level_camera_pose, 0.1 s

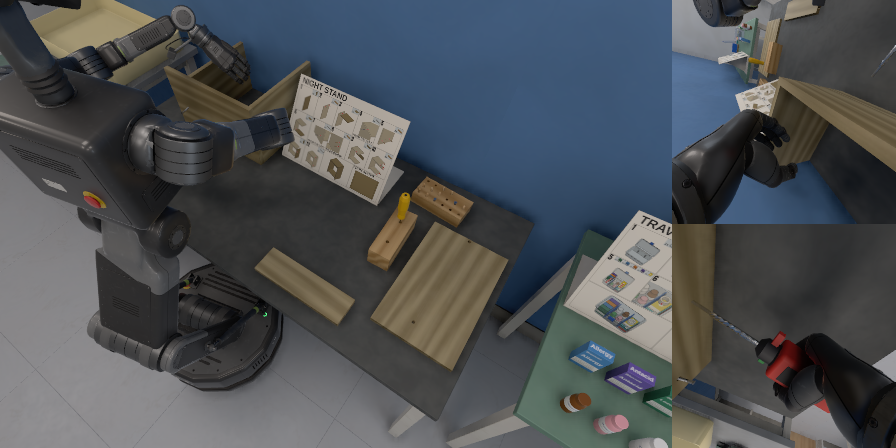R -533 947 926, -63 22 75, 16 98 -15, 1, tips 15 31 121, 22 54 123, 5 40 116, -12 49 119, -27 72 108. L -328 779 1134, 33 86 39, -66 -9 74, 34, tips 14 -22 124, 22 -71 126, 4 -71 125, -13 -71 122, -27 -74 109. Base. Camera 1050, 0 83 56, 100 0 0
R367737482437522575516598485001t500500500i500500500m500500500r500500500l500500500 L418695534533586539434491574034t500500500i500500500m500500500r500500500l500500500 B500500500

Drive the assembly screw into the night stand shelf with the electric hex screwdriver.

R366737482437523574517597485000t503538483i499488496m500499499r500498499l500498500 L417695534533586539434492574035m500500501 B519530521
